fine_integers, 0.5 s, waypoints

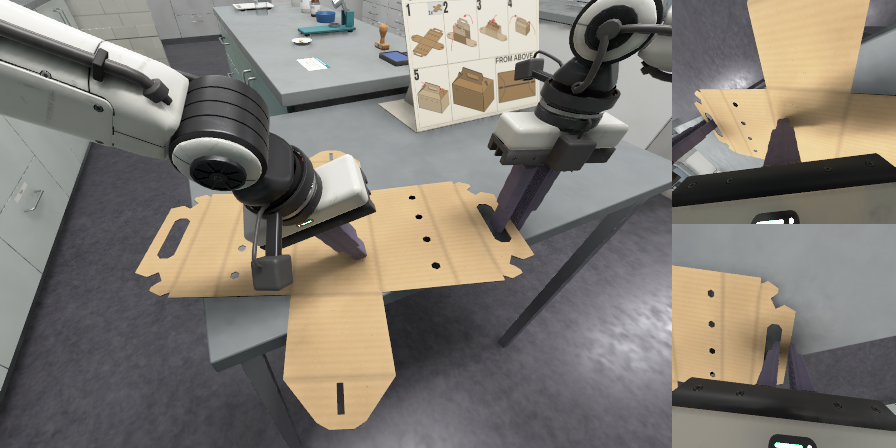R 457 -302 22, 0 -1 -100, -5 -100 1, 15. L 425 -61 18, 29 -45 -84, 5 89 -46, 0. Base. Head -5 44. Camera 151 -7 335, 72 -6 -69, -9 -100 0
45666,-30154,2205,31349,-846,29,1547,42530,-6116,1794,-358,27609,-6781,0,0,0,0,-895,7672

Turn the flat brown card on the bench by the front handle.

45704,-29187,6414,28534,-534,-49,11,42469,-6120,1900,-366,27680,-6730,24,5,0,0,-920,7661
